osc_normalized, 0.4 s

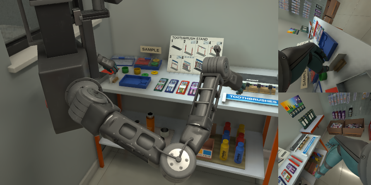R 606 -186 341, 18 74 -65, 86 -44 -27, 96, tips 15 -12 123, 21 106 124, 4 106 125, -13 107 122. L 324 677 74, 38 43 -82, -75 66 0, 18, tips 15 -30 124, 24 -64 125, 6 -64 125, -10 -40 66. Base. Camera -17 -970 871, 26 82 -51, 94 -33 -6

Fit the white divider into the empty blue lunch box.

[0.000, 0.000, 0.000, 0.000, 0.000, 0.000, -1.00, 0.000, 0.000, 0.000, 0.000, 0.000, 0.000, 0.000, 0.000, 0.000, 0.000, 0.000, 0.000, 0.005, 0.000, -0.039, 0.001, -0.002, -0.010, 0.61, 0.000, 0.000, 0.000, 0.000, 0.000, 0.000, 0.000, 0.000, 0.000, 0.000, 0.000, 0.000, 0.000, 0.000, 0.000]
